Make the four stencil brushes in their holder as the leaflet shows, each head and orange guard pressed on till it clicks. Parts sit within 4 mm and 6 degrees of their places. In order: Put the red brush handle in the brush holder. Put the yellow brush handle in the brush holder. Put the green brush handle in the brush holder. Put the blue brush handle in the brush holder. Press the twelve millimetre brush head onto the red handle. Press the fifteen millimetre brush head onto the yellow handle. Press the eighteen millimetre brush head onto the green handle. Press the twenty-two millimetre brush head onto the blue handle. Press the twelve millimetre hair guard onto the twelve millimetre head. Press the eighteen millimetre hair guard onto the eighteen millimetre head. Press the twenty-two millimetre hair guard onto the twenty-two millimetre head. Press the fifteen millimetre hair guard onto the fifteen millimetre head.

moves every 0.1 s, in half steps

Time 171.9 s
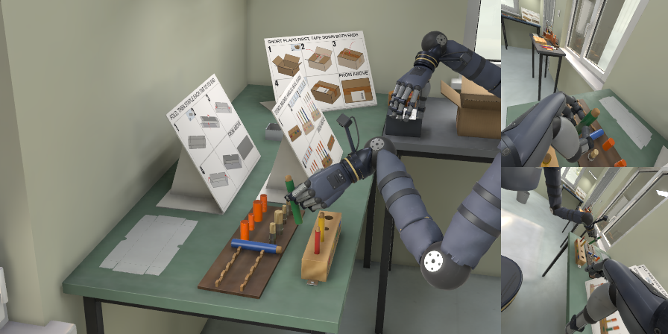C523 R606650700488598484443480421096t515488623i521606624m504606625r487607622l472604602e693644726 L519666605425555537545500590006t518468606i518440608m507455564r490458557l478459552e591674541

L536476522516462536500e546530573
L545466528511468530500
L556458534506476523500
L572466545504486515500e546514573
L579488547e579524570
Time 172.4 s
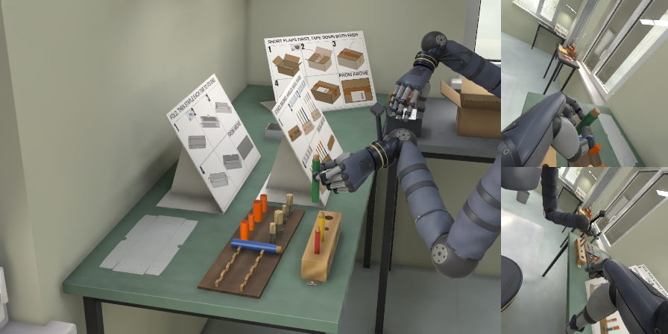C523 R606650700488598484443480421096t515488623i521606624m504606625r487607622l472604602e693644725 L534657614409534523524499597006t518468606i518440608m507455564r490458557l478459552e601679560

L556540532e575522529
L524586514e550516488
L503590500
L497566497
L500532500
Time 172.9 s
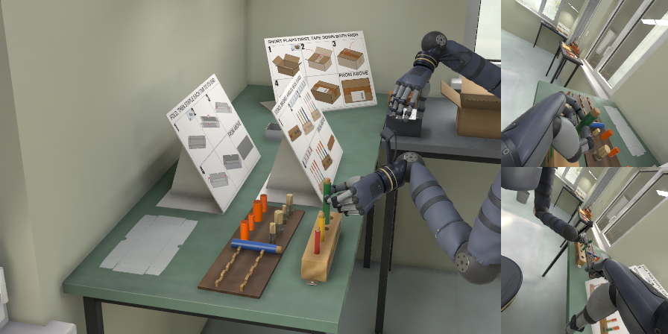C523 R606650700488598484443480421096t515488623i521606624m504606625r487607622l472604602e693644725 L539674617409534522524500597006t518468606i518440608m507455564r490458557l478459552e614683561

L503510500
hold
hold
hold
hold
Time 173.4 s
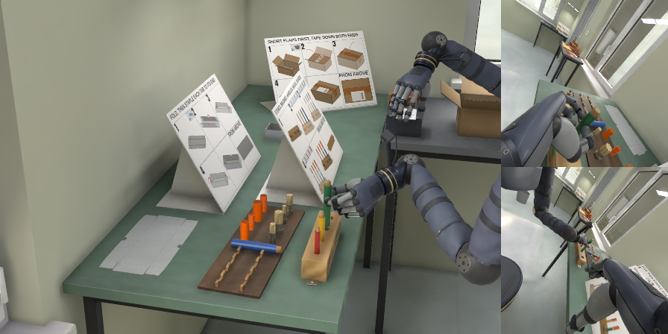C523 R606650700488598484443479421096t515488623i521606624m504606625r487607622l472604602e693644725 L539674617409534522524499597006t518468606i518440608m507455564r490458557l478459552e615683561

L497502500498500501500
L496506501500500503500
L496508501
L497510500
L499512498
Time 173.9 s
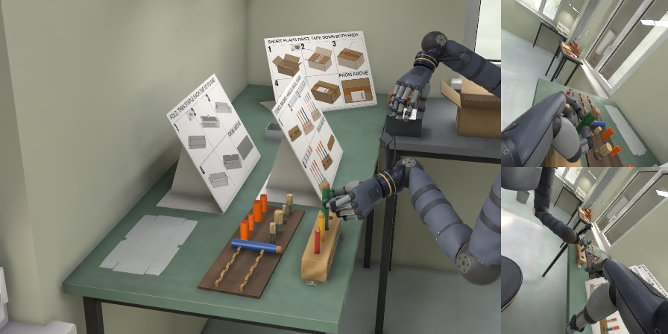C523 R606650700488598484443479421096t515488623i521606624m504606625r487607622l472604602e693644725 L539676617408533522524500597006t518468606i518440608m507455564r490458557l478459552e615683560

L502514499
L502522499
L500532500
L500538500
L502534499e501502494
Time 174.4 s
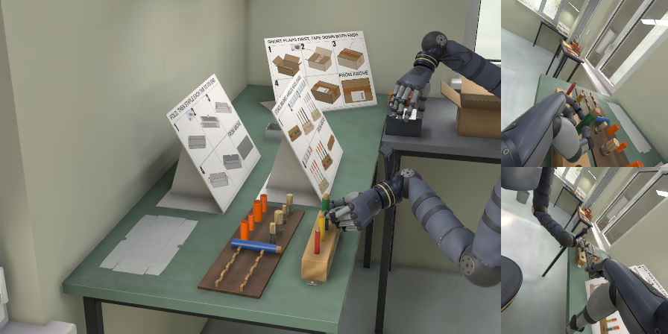C523 R606650700488598484443479421096t515488623i521606624m504606625r487607622l472604602e693644725 L539684617408533522524500597006t518468606i518440608m507455564r490458557l478459552e616684559

L502522499
L500510500i500503499
L500504500t500499500i500501500
L500502500t500501500i500499500
Lt500503500i500498499
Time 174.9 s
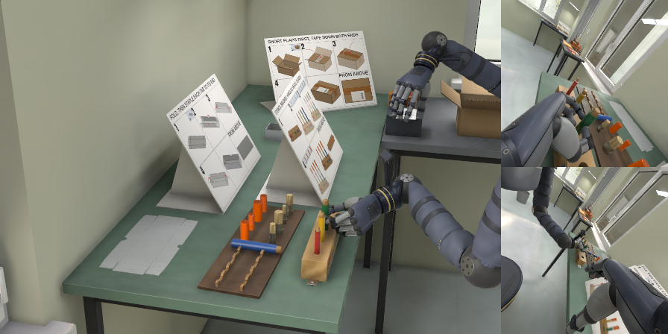C523 R606650700488598484443479421096t515488623i521606624m504606625r487607622l472604602e693644725 L539686617408533522524500597007t518469607i518439608m507455564r490458557l478459552e616684559

Lt500504500i500497499
Lt500504501i500496500
Lt500502500m500501503r500500502l500500502
Lm500501506r500501504l500500503
Li499499500m500500506l501502505
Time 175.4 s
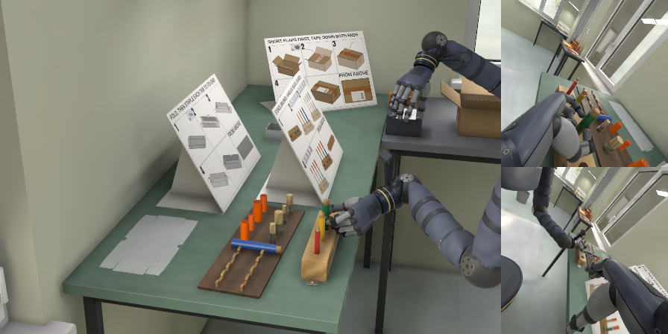C523 R606650700488598484443479421096t515488623i521606624m504606625r487607622l472604602e693644725 L539686617408533522524500597012t518473607i518435608m507456567r490458559l478459554e616684559

Lm500500506l500501503
Lm500500504r500500502
Lm500500503r500500502l500500502
hold
L500496500r500500502
L500476500r500500502l501500501
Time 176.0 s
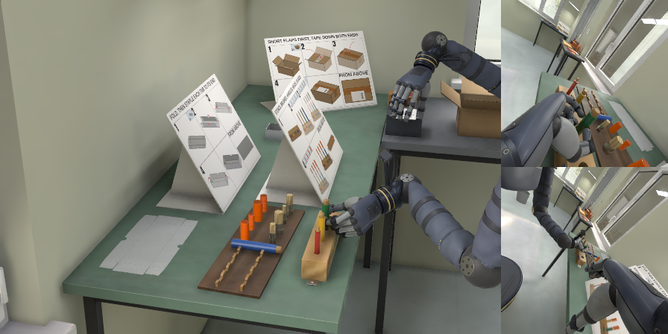C523 R606650700488598484443479421096t515488623i521606624m504606625r487607622l472604602e693644725 L539686617408533522524500597013t518473607i517434608m507456574r490459563l478460558e616684559

L499450498499500498500
L493426498498500494500l500501501
L482414497496500485500r500501501l500501501e467488526
L460430491492500468500e453482538
L442460488488502453500r500501501e437472540
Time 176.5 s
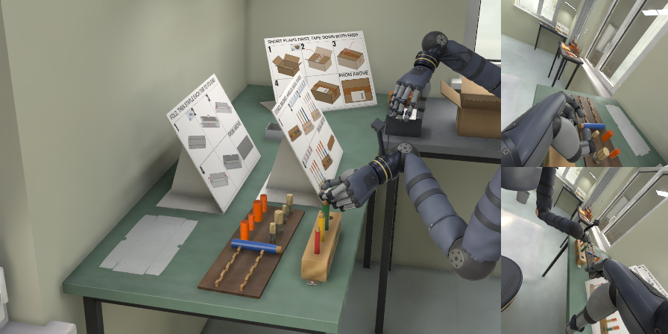C523 R606650700488598484443479421096t515488623i521606624m504606625r487607622l472604602e693644725 L535669616414545521524500597013t518473607i517434608m507456574r490460565l478461560e610682564

L432488486487502446500e423464532
L431506484486502444500t499504500i500496500e414458524
L429512483484502446500t499507501i499493500e427456531
L428514484486502447500e449456549
L430518487486502447500t499503500e459452561
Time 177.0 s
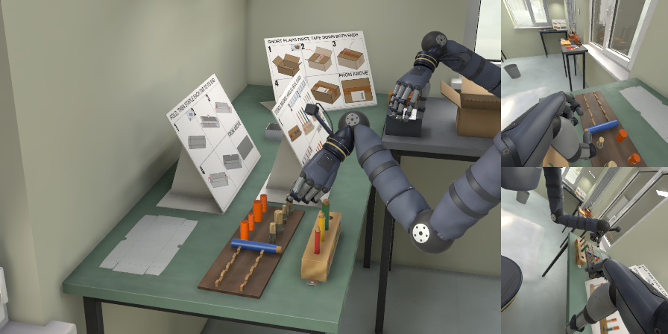C523 R606650700488598484443480421096t515488623i521606624m504606625r487607622l472604602e693644725 L517671611447584514526500597022t517479607i517428608m507456574r490460566l479461560e591671574

L433524487484502446500e455444559
L437534489484502446500e447436548
L444548491487504449500e439430529
L458564493487502459500e441436507
L471574493490502469500e451446496
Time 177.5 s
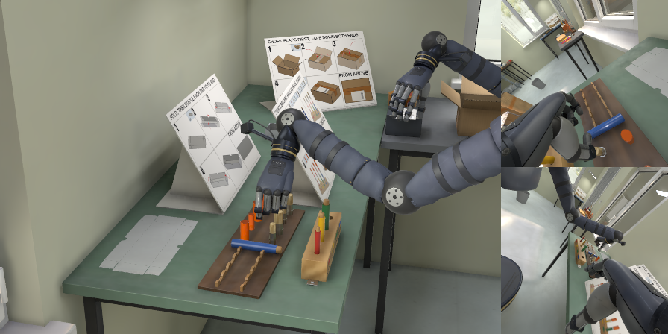C523 R606650700488598484443480421096t515488623i521606624m504606625r487607622l472604602e693644725 L503683609493600503528500596023t516479607i516427608m507456574r490460566l479461560e576653584

L487570493495500484500e471472490
L496556495e488494489
L500532497
hold
L500502500
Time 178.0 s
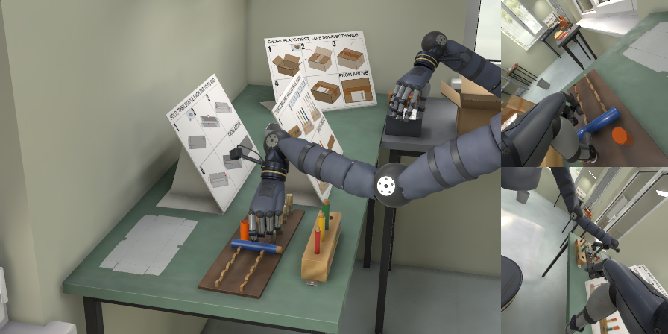C523 R606650700488598484443479421096t515488623i521606624m504606625r487607622l472604602e693644725 L502695608500600500528500596023t516479607i516427608m507456574r490460566l479461560e573650583

hold
L499504498
L497518500
L498536501e495496497
L498540501e492494493
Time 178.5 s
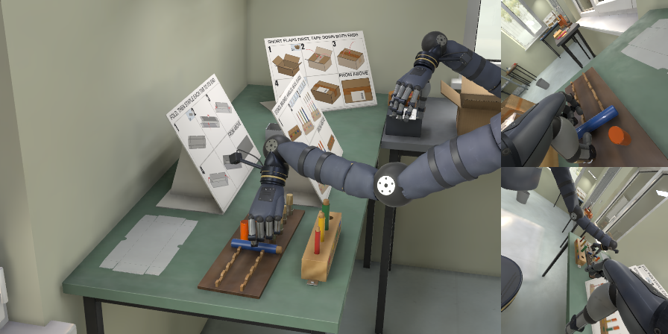C523 R606650700488598484443479421096t515488623i521606624m504606625r487607622l472604602e693644725 L501699608500600500528500596023t516479607i516427608m507456574r490460566l479461560e572650583

L499532498e493494495
L502518499e495498497
hold
hold
Lt501495500i501505500
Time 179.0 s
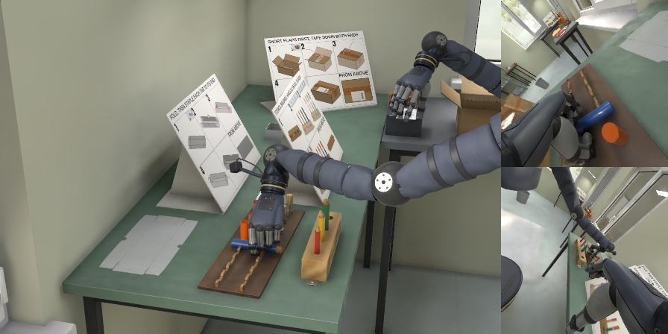C523 R606650700488598484443479421096t515488623i521606624m504606625r487607622l472604602e693644725 L501704608500600500528500596023t516479607i516427608m507456574r490460566l479461560e571649582

hold
Li501505500
Li500505500
Lt500499500i500505500
Lt500498500i500505500
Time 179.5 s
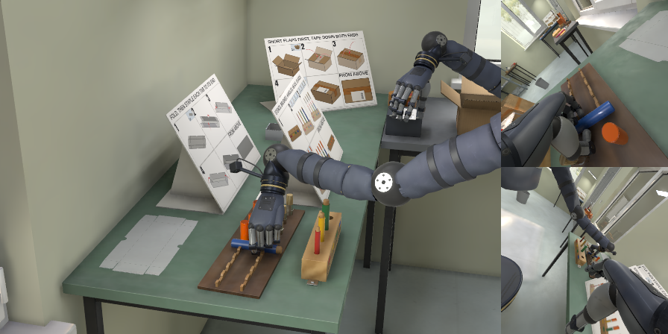C523 R606650700488598484443479421096t515488623i521606624m504606625r487607622l472604602e693644725 L501704608500600500528500596014t517474607i517434608m507456574r490460566l479461560e571649582

Lt500497500i501505500
Lt501496500i501505500
Lt500499500i500501500
Lt500499498i500502498r500500499l500500499
Lt500497498i501504497m500500497r500500497l501500497
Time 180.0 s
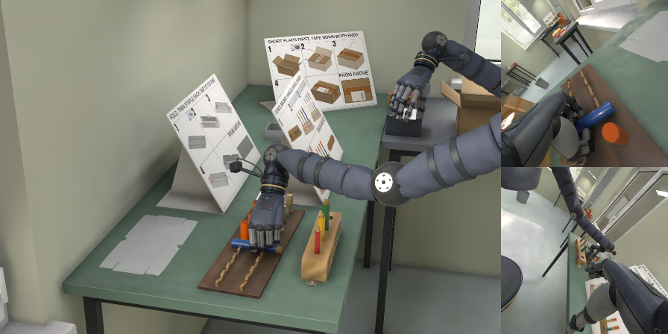C523 R606650700488598484443479421096t515488623i521606624m504606625r487607622l472604602e693644725 L502704608500600500528500596010t517472607i518438608m507456574r490460566l478461560e571649582

Li501504498
Lt501496499i501505499m500500497r500500497
Lt500497499m500500497r500500497l501500497
Lm500500497
L499498498m500500497r500500497
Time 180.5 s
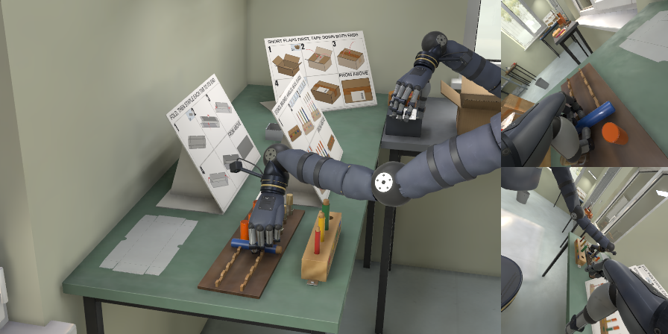C523 R606650700488598484443479421096t515488623i521606624m504606625r487607622l472604602e693644725 L501704608500600500528500596008t518470607i518438608m507456569r490460561l479461555e571649582

L499492498m500500497l500499498
L500482500
L500472500t500498498i501505497m500500497r500499498e488494489
L500462500e482488481
L499442498l500499499e479484481
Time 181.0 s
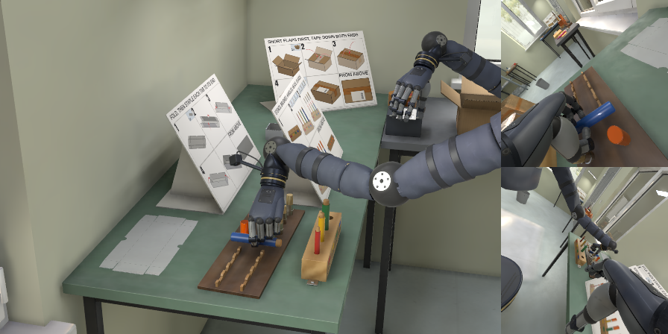C523 R606650700488598484443479421096t515488623i521606624m504606625r487607622l472604602e693644725 L501698608500600500528500596008t518470607i518438608m507456565r491460558l479460553e569648579

L500426500499502498500r499499499e484484487
L501432504498510494500e500494510
L505448506497518490500e526512541
L507462505494522487500e532512546
L507470505489532480500e519500533
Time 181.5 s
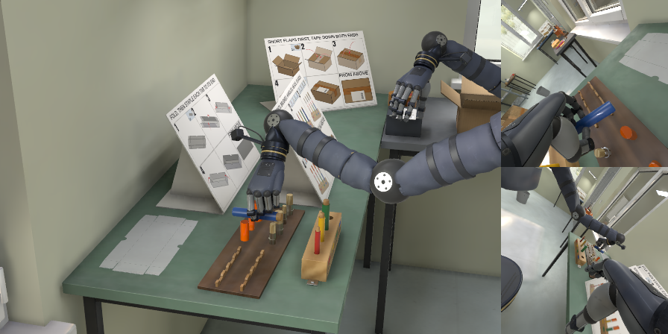C523 R606650700488598484443479421096t515488623i521606624m504606625r487607622l472604602e693644725 L502682609506600498539500592008t518470607i518438608m507456564r490459558l479459552e571648583

L507476505487542477500e505496516
L506478508484546477500e502496509
L509478511481548477500e502494509
L513478513478548479500e503498507
L513478513478548482500e505502503
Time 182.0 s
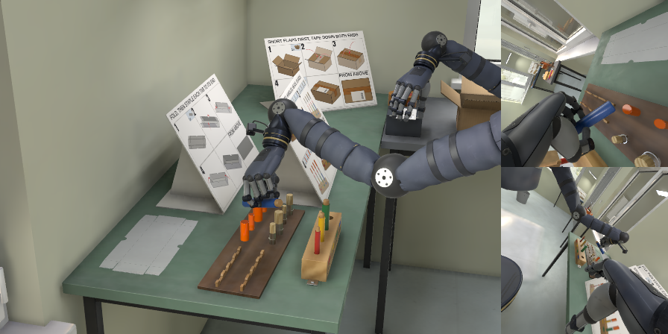C523 R606650700488598484443479421096t515488623i521606624m504606625r487607622l472604602e693644725 L505675610522595476573500568008t518470607i518438608m507456564r490459558l479459552e572646587

L516482513476546483500e506506501
L516484513477546485500e506510498
L519484513476546486500
L520484515473548489500
L521484514472548491500
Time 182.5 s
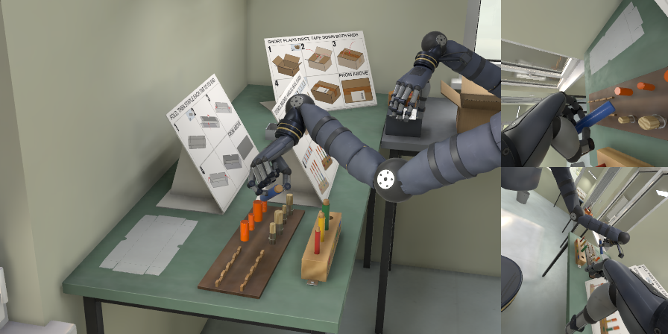C523 R606650700488598484443479421096t515488623i521606624m504606625r487607622l472604602e693644725 L509670613517582446596500530008t518470607i518438608m507456564r490459558l479459552e574649586

L521486514472546494500
L524488514472546497500e496516470
L526490513472546500500e491514461
L526490513471546503500e499520464
L526490513473546504500
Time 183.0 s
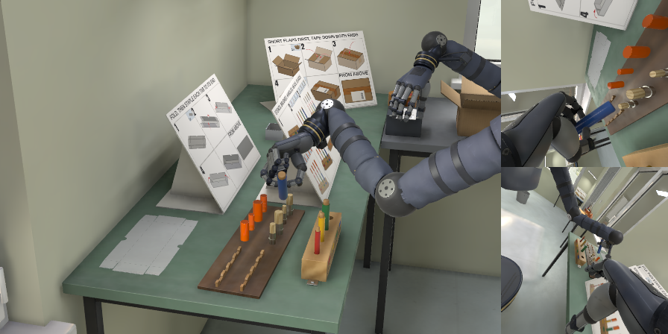C523 R606650700488598484443479421096t515488623i521606624m504606625r487607622l472604602e693644725 L515666616488564424599501485008t518470607i518438608m507456564r490459558l479459552e574654578

L527488511474546506500
L526490510473546509500
L525490508473546511500
L525490508474546513500
L525490508477546516500
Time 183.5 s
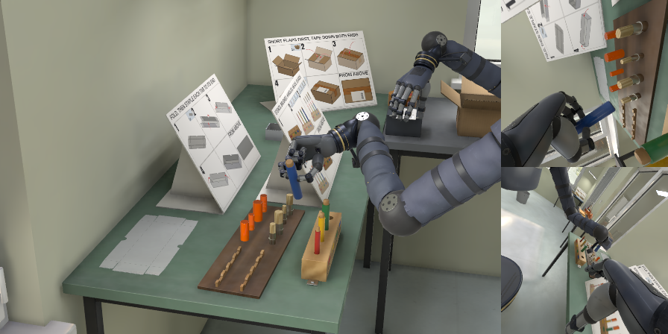C523 R606650700488598484443479421096t515488623i521606624m504606625r487607622l472604602e693644725 L520662619449541424583500444008t518470607i518438608m507456564r490459558l479459552e574659566

L526490507479546519500
L525490505481546521500
L524490504481546521500e487490430
L524490504483546524500e485484427
L525488505486546524500
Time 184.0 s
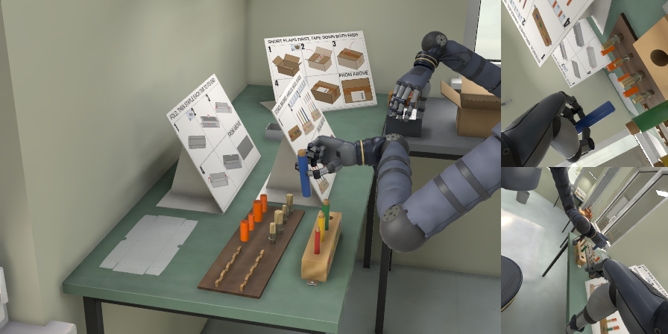C523 R606650700488598484443479421096t515488623i521606624m504606625r487607622l472604602e693644725 L526659622415515450551501414008t518470606i518438608m507456564r490459558l479459552e571658548

L534484511489542522500
L545478518492534519500
L561490531494520512500
L570514541
L551556531e525532534
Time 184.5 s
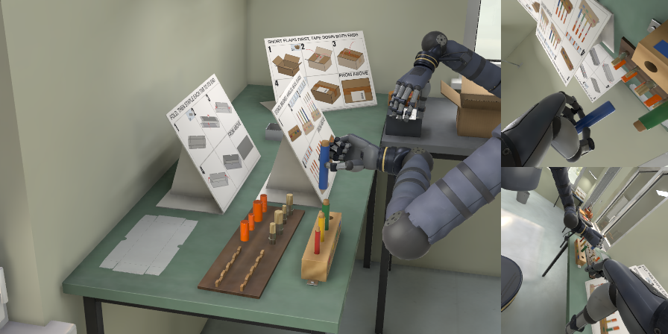C523 R606650700488598484443480421096t515488623i521606624m504606625r487607622l472604602e693644725 L539656629404500472528500404008t518470606i518438608m507456564r490459558l479459552e572659544

L520590512e526528510
L503586500e523522497
L499562496e516514497
L499532498
hold
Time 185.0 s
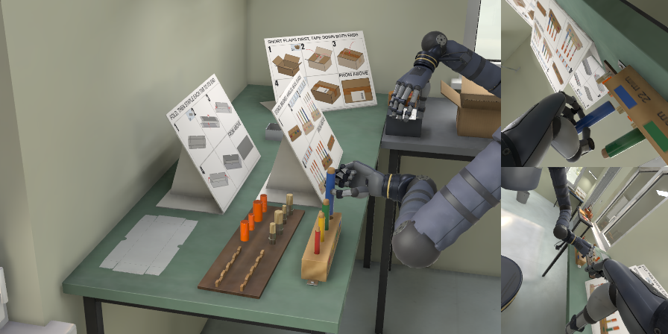C523 R606650700488598484443480421096t515488623i521606624m504606625r487607622l472604602e693644725 L542674631404500472528500404008t518470606i518438608m507456564r490459558l479459552e577664545

hold
hold
hold
hold
hold
hold
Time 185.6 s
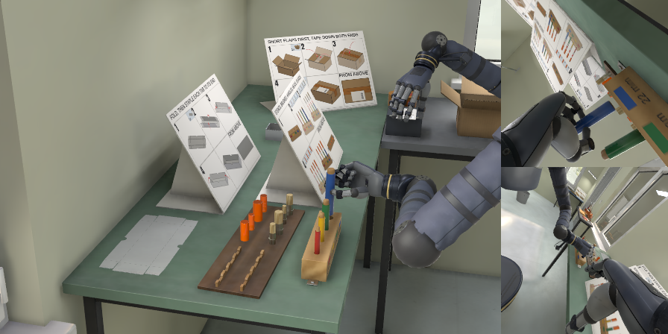C523 R606650700488598484443479421096t515488623i521606624m504606625r487607622l472604602e693644725 L542674631404500472528500404008t518470606i518438608m507456564r490459558l479459552e577664545

hold
L499504498
L499508498503500500500
L502510499
L502510499500500500500
L500510500
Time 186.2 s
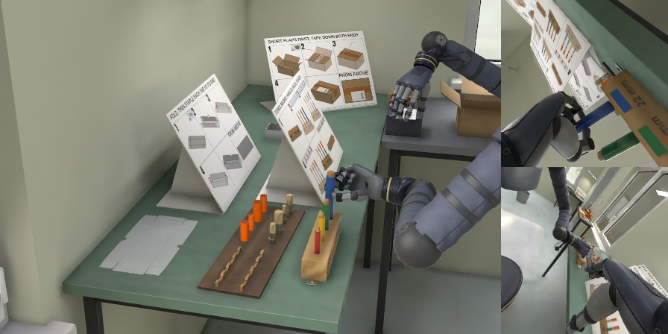C523 R606650700488598484443479421096t515488623i521606624m504606625r487607622l472604602e693644725 L542676631404500472528500404008t518470606i518438608m507456564r490459558l479459552e578664544

L500514500
L500522500
L500530500
L500536500
L500536500
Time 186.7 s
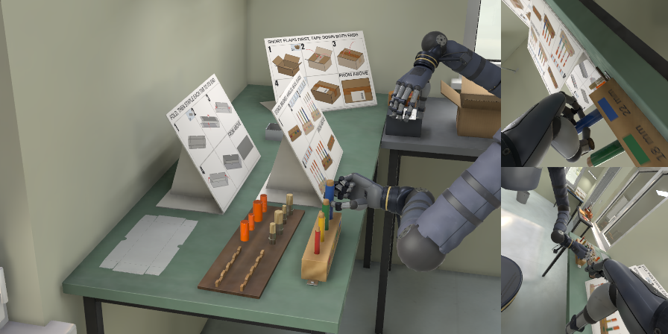C523 R606650700488598484443479421096t515488623i521606624m504606625r487607622l472604602e693644725 L542683631404500472528500404008t518470606i518438608m507456564r490459558l479459552e580666545

L500524500
L500510500t499499499i500504498r500499500
L502504499t500499500i500501500
Lt500501500i500499500r500501500
L500500500t500502500i500498500r500501500
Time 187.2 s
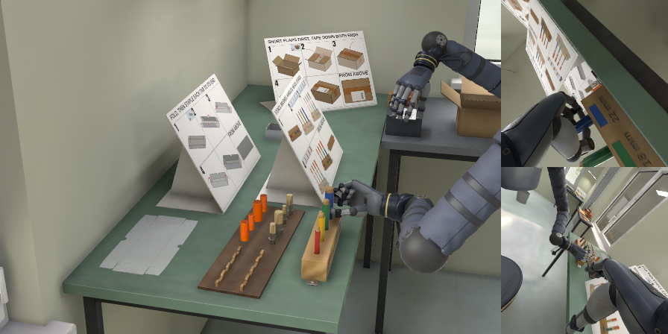C523 R606650700488598484443479421096t515488623i521606624m504606625r487607622l472604602e693644725 L542686631404500472528500404009t518470607i518437609m507456564r490458558l479459552e581667545

Lt500504500i500497499
Lt500505500i500496500
Lt500503500i500496500m500500501r500500501l500500501
Lt499500500i499497500m500501505r500501503l500501504
Lm500501507r500501506l500501503
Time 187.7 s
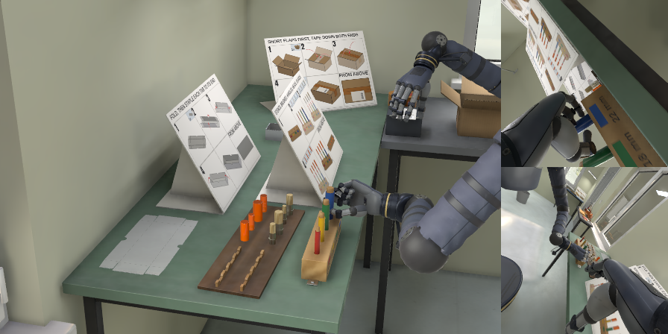C523 R606650700488598484443479421096t515488623i521606624m504606625r487607622l472604602e693644725 L542686631404500472528500404016t518475607i518432608m507456566r490459559l478459553e581667545

hold
Lm499500505r500500504l500500502
hold
Lm500499503r500500502
L500498500l500500502
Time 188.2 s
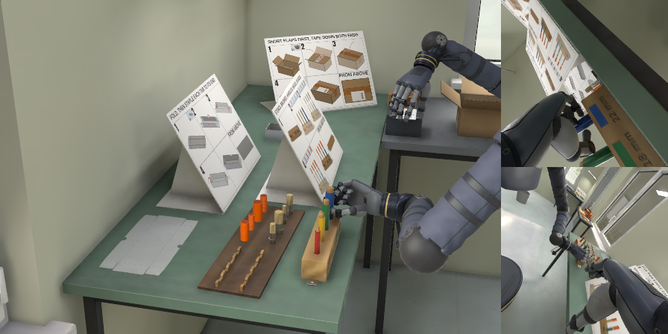C523 R606650700488598484443479421096t515488623i521606624m504606625r487607622l472604602e693644725 L542686631404500472528500404015t517474607i517432608m506457573r490460565l478460557e581667545

L500484500
L500466500e486488499
L500448500e480484498
L500436500e483484498
L502442499l501501501e486486499
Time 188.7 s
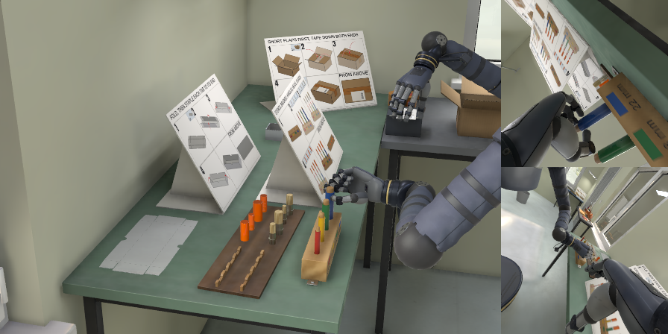C523 R606650700488598484443479421096t515488623i521606624m504606625r487607622l472604602e693644725 L542676631404500472528500404015t517474607i517432608m507456574r490460566l478460559e578664545

L499456498
L499478498
hold
hold
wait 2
L501500502
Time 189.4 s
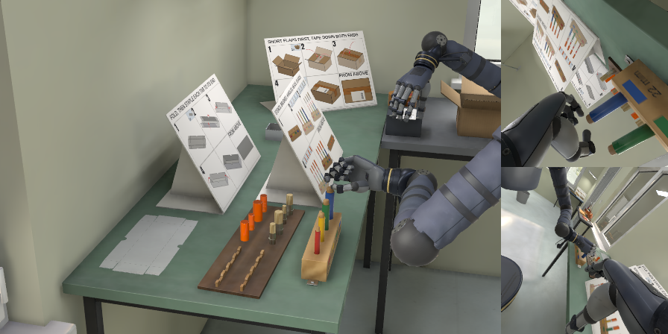C523 R606650700488598484443479421096t515488623i521606624m504606625r487607622l472604602e693644725 L542670631404500472528500404015t517474607i517432608m507456574r490460566l479461560e576663545

hold
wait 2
Lt500501501i500499502
Lt501506508i500492510m499500511
Lt500519517i501478517m498489533
Lt500530515i504469513m499459547
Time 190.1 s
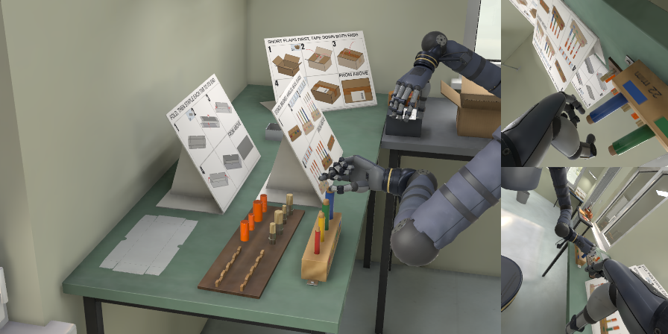C523 R606650700488598484443479421096t515488623i521606624m504606625r487607622l472604602e693644725 L542670631404500472528500404037t518486620i517415623m505453598r490460566l479461560e576663545

Lt501531507i505476506m500445538
Lt499519501i506489501m502451518
Lt498508499i504494499m501473502
Lt497503499i502497499m501488499
hold
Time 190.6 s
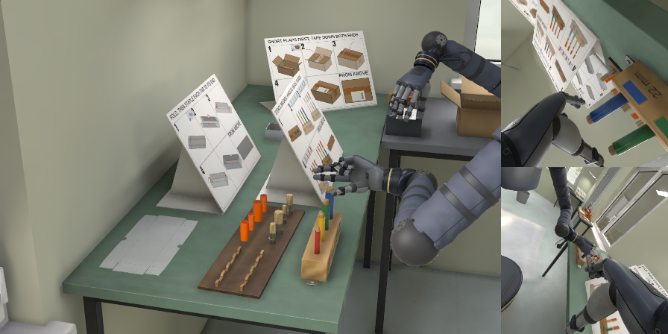C523 R606650700488598484443479421096t515488623i521606624m504606625r487607622l472604602e693644725 L542670631404500472528500404096t515511623i524395625m506395625r490460566l479461560e576663545

hold
Lt500501500
hold
hold
L493486503502500490500t500492501i500502500m500504500
L483474508506498479500t500488501i500511500m500512500
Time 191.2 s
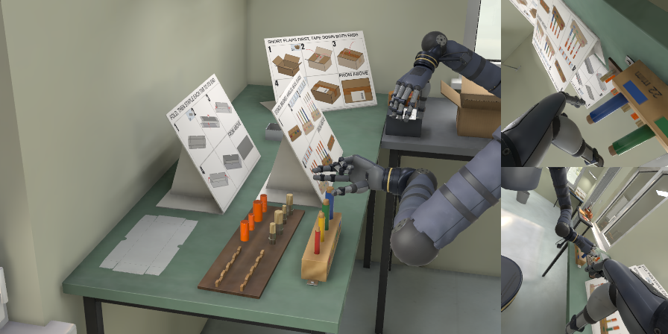C523 R606650700488598484443479421096t515488623i521606624m504606625r487607622l472604602e693644725 L542670631404501472528500404096t515512623i524397625m506394625r490460566l479461559e576663545

L477478513511496466500t500488501m500512500
L474490513515494455500t500487500i500507499m500512500
L474496513517494448500t500487500i500508499m500512500
L476500512517496448500t500487500i500512500m500512500
L475502510518496449500t500487500i500512500m500512500e489488512
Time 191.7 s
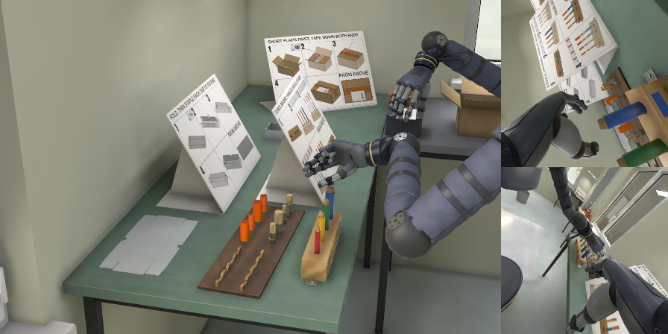C523 R606650700488598484443479421096t515488623i521606624m504606625r487607622l472604602e693644725 L535668635415544471533500406060t515490624i523414625m506414625r490460566l479461560e574661549

L473502511520494448500t500489500i500512500m500512500
L473502511520494448500t500490500i500512500m500512500
L473504511520496448500t500492500i500511500m500511500
L472504510521496450500t500497499i500502499m500502499
L471504508521494450500t500499500i500503500m500502500
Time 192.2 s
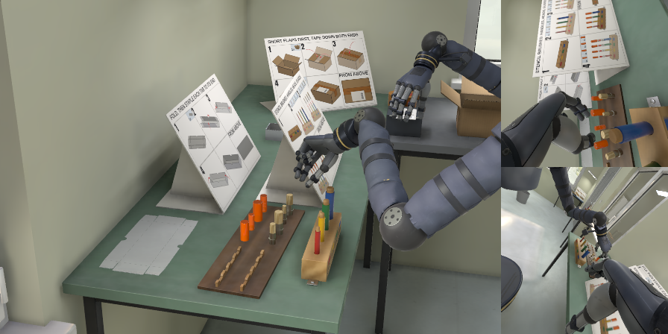C523 R606650700488598484443479421096t515488623i521606624m504606625r487607622l472604602e693644725 L529671638448583479538500407030t515476624i523431625m506431625r490460566l479461560e572658552

L471506508521494450500t500499500i500502500m500502500
L471506508521494450500t501490498i500507499m500507499r500499498l500500498
L471508508524494450500t500499500i500501500m500501500r500499500l501500500
L470514511523496453500t500492498i500504499m500503499r500499499l500500499
L464536513515498467500t499503501i500498501m500498501r500500501l500500501
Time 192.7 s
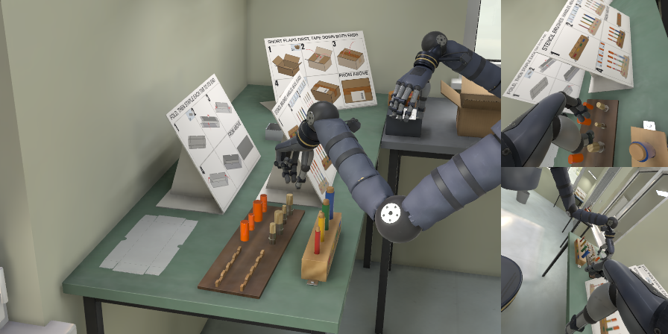C523 R606650700488598484443479421096t515488623i521606624m504606625r487607622l472604602e693644725 L523674641493600496542500409023t515471623i524434625m506434625r490460565l479461559e570656557

L460556517507498484500r500500501
L474560513503498495500
L491552505
L500532500
hold
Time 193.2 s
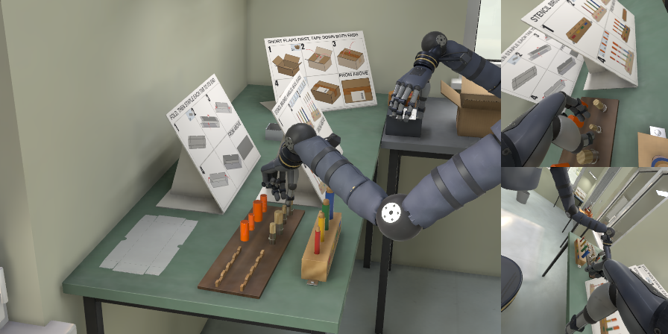C523 R606650700488598484443479421096t515488623i521606624m504606625r487607622l472604602e693644725 L517687644501600500543500410026t515473624i524433626m506433625r490460566l479461559e571657560

hold
hold
L501516502
L501530502
L500536500500502500500
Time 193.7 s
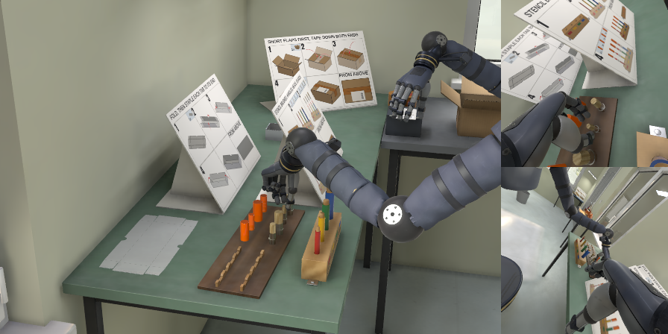C523 R606650700488598484443479421096t515488623i521606624m504606625r487607622l472604602e693644725 L517690644500600500543500410026t515473624i524433626m506433625r490460566l479461559e572659560

L500536500
L500530500
L500524500
L500512500
hold
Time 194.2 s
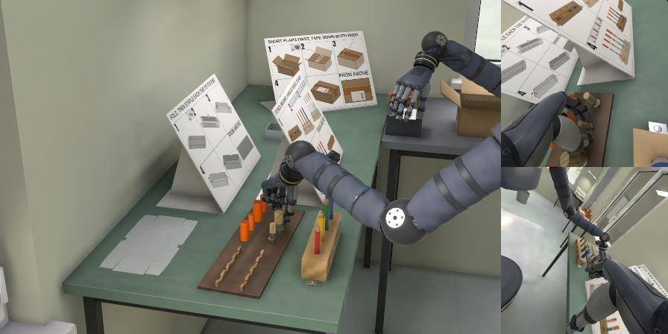C523 R606650700488598484443479421096t515488623i521606624m504606625r487607622l472604602e693644725 L517697644500600500543500410026t515473624i524433626m506433625r490460566l479461559e574660560

hold
Lt500496500i500506500m500505500
hold
Lt500496500i500506500m500505500
Lt500496500i500506500m500505500
Li500506500m500505500
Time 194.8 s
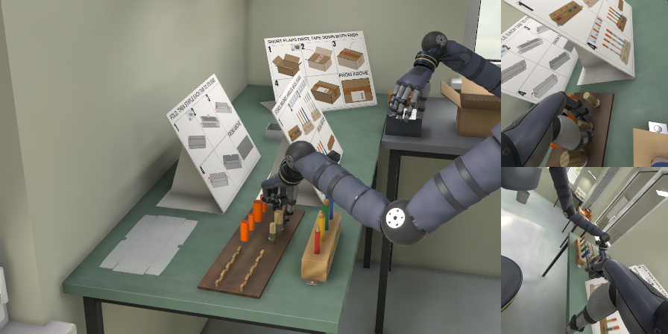C523 R606650700488598484443479421096t515488623i521606624m504606625r487607622l472604602e693644725 L517697644500600500543500410015t515469624i524440626m506438625r490460566l479461559e574660560

Lt500497501m500505500
Lt500496501m500504500
Lt500495500
Lt501491497i499506498m500505498r500500499l500500499
Lt502484494i498510497m499508496r500500497l501500497
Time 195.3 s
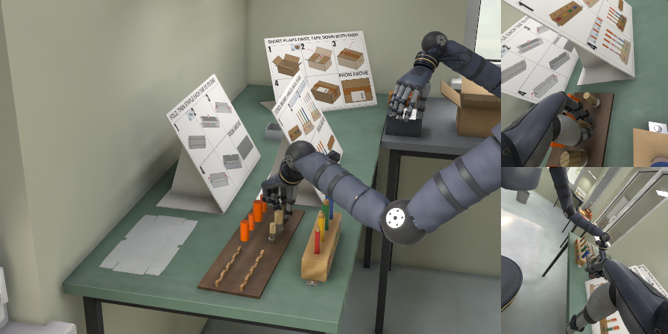C523 R606650700488598484443479421096t515488623i521606624m504606625r487607622l472604602e693644725 L517697644500600500543500410006t515464625i524445626m507443626r490460566l479461559e574660560

Lt501487495i499508497m499507496
Lt500491497i499506498m499505498r500500497
Lt500495499i499503499m500504499r500500497l500500498
Lt500496499l500500498
Lr500500497l500500498
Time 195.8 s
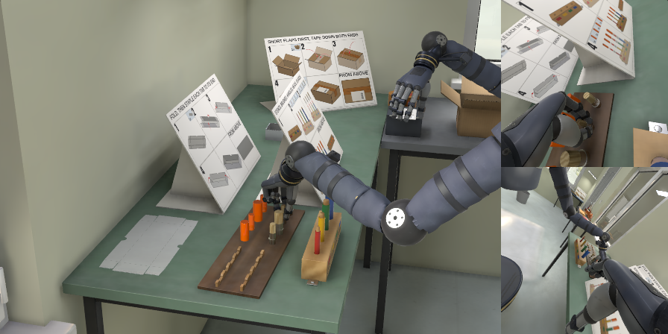C523 R606650700488598484443479421096t515488623i521606624m504606625r487607622l472604602e693644725 L517697644500600500543500410004t515464624i523447625m506444626r490460561l479461555e574660560

L500492500t500496499i500502500m500503499r500499498l500499499
L500478500
L501458494t500497499r499499501
L503442485t499498499i500501499m500502499l500500501
L509434464r500500502l500500502
